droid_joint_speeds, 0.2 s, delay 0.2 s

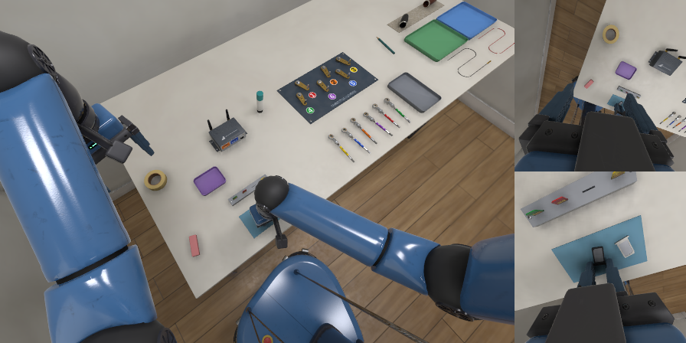R joints -9 -11 93 0 -82 33, 355 -172 816, 1 1 -100, -40 -92 -1, 23. L joints -24 40 75 0 -114 24, 594 -17 1100, 0 0 -100, 0 -100 0, 94. Torso joints 818. Base. Camera 274 -39 1491, 28 -31 -91, -77 -64 -1

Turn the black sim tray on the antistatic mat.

[0.04, -0.05, 0.22, 0.00, -0.17, 0.14, 0.78, 0.00, 0.00, 0.01, 0.00, 0.00, 0.00, 0.00, 0.000, 0.000, 0.000, 0.00]
